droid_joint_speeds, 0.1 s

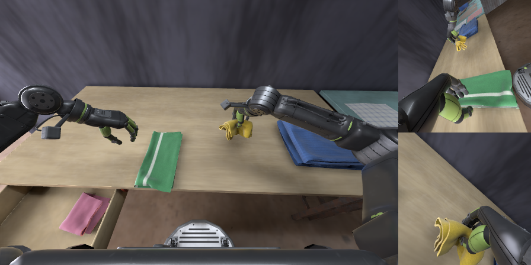R joints 77 46 -76 113 50 -81 64, 518 -167 942, 0 -1 -100, 100 1 0, 14, tips 10 34 123, 22 62 126, 5 63 126, -12 61 122, -28 56 109. L joints 50 74 -38 116 104 -73 -30, 397 265 981, 1 -1 -100, -41 91 -1, 27, tips 15 -25 124, 21 -68 126, 4 -68 125, -13 -69 122, -28 -71 110. Torso joints 392. Base. Head 0 49. Camera 101 -1 1358, 66 0 -75, 0 -100 0

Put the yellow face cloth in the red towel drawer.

[0.00, 0.00, 0.00, 0.00, 0.00, 0.00, 0.00, 0.99, 0.000, 0.000, 0.000, 0.000, 0.000, 0.000, 0.000, 0.000, 0.000, 0.000, 0.000, 0.000, 0.000, 0.000, 0.000, 0.00, 0.00, 0.00, 0.00, 0.00, 0.00, 0.00, 0.71, 0.000, 0.000, 0.000, 0.000, 0.000, 0.000, 0.000, 0.000, 0.000, 0.000, 0.000, 0.000, 0.000, 0.000, 0.000, 0.000, 0.016, 0.016, 0.22, 0.00, 0.00]
